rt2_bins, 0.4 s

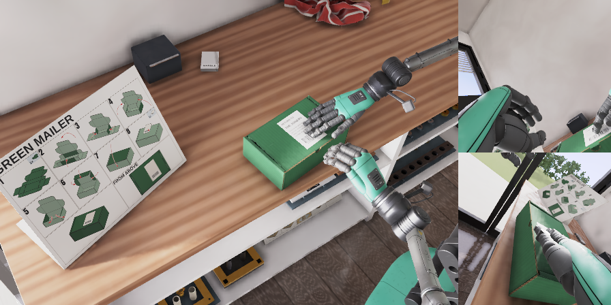R 507 44 896, 12 20 -97, 46 86 23, 28, tips 55 104 75, 27 143 97, 4 151 104, -17 145 97, -39 123 85. L 430 213 1018, 89 -11 -43, -43 8 -90, 14, tips 15 -32 125, 21 -61 125, 4 -61 125, -12 -62 121, -27 -64 109. Base. Camera 161 911 1924, 41 -47 -78, -76 -64 -1

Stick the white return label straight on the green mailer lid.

0 128 128 119 128 128 128 178 128 128 128 128 128 128 128 130 127 128 128 128 128 128 128 128 128 128 128 128 128 219 128 128 128 128 128 128 128 128 128 128 128 128 128 128 128 128 128 128
